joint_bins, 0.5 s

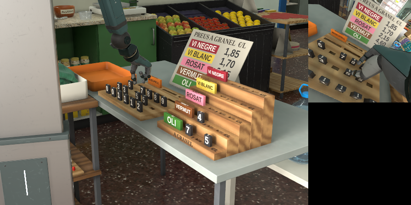R joints 54 50 111 -19 25, 409 -435 893, 24 10 -97, 28 -96 -3, 13, tips 16 27 125, 16 67 126, 6 44 74. Torso joints 746. Base. Camera -1323 -152 1398, 93 -18 -33, -20 -98 -1

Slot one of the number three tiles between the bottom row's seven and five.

96 152 100 121 169 33 128 128 128 128 128 128 128 128 128 128 128 128 128
